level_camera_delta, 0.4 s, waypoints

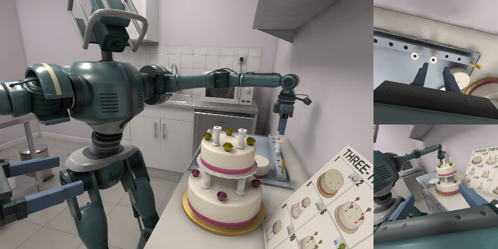R -211 199 316, 69 9 72, 72 0 -69, 110. L 421 280 844, 0 100 -1, -30 -1 -95, 38. Base. Camera 438, 1 30 95, 100 -4 0

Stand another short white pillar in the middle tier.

R500500500 L506514506500500500500 B500500500
